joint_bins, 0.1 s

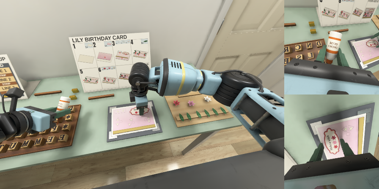R joints 105 21 -85 95 -103 92 -17, 497 -59 27, 0 0 -100, -100 0 0, 54. L joints 91 78 -73 136 46 -48 46, 488 261 109, 67 -33 -66, -43 -90 0, 33. Torso joints 385. Base. Head -10 49. Camera 199 -14 478, 64 -12 -76, -18 -98 0

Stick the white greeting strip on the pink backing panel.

130 137 131 130 131 130 121 122 128 128 128 128 128 128 128 54 128 128 128 128 128 128
